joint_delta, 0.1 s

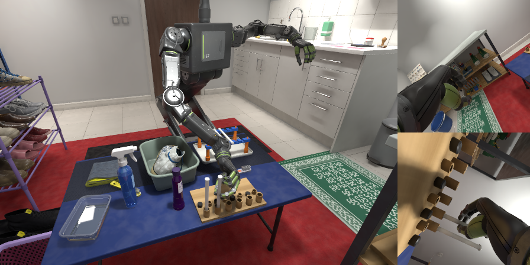R joints 39 27 -75 52 -37 -62 42, 602 -393 102, 28 -93 -25, 96 29 0, 9, tips 15 34 125, 24 59 125, 7 58 126, -10 40 66, -21 39 60. L joints 73 113 -74 121 119 -29 -28, 394 411 446, 36 -14 -92, -85 35 -39, 30, tips 15 -24 124, 21 -69 126, 4 -70 125, -13 -71 121, -27 -72 110. Torso joints 254. Base. Camera 980 -777 631, -70 54 -47, 61 79 0

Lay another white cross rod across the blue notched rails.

R500500500500500500500498t500499500i500495500m500500499r500500499l499500499 L500500500500500500500501t500500500i500500500m500500500l500500500 B500500500
